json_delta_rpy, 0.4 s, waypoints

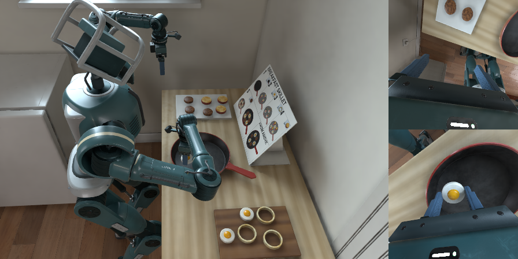R 328 -16 63, 1 0 -100, 36 93 1, 53. L 262 373 282, 0 0 -100, 0 -100 0, 110. Base. Camera 190 -853 1068, 14 70 -70, 99 -16 3

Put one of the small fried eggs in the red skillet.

{"right": {"position": {"x": 1.6, "y": 1.3, "z": -39.7}, "rotation": {"roll": 0.0, "pitch": 0.0, "yaw": 0.1}, "grip": 0.46}, "left": {"position": {"x": 0.2, "y": 0.0, "z": -0.1}}, "base": {"forward": -0.2, "left": -0.1, "turn_left": 0.0}}
